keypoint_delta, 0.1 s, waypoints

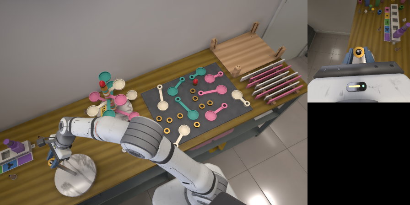R -480 904 223, -57 71 -42, -60 0 80, 33. Base. Camera 1193, -4 87 48, 100 5 0

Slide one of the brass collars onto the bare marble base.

R500504500496501505503501495 B500500500
